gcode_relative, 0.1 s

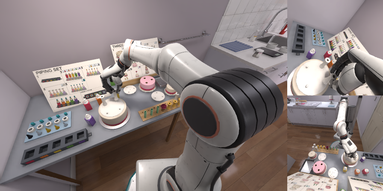R 523 312 996, 1 0 -100, 31 95 0, 19, tips 21 45 176, 33 85 177, 9 86 178, -14 61 79, -31 60 72. Base. Camera 22 153 1459, 70 -3 -72, -5 -100 0

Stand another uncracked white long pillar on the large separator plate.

G91 G1 X0.1 Y-0.1 Z-3.8 A0.0 B0.0 C0.0 S3.9
M100 (thumb) -1.1 -1.3 0.9
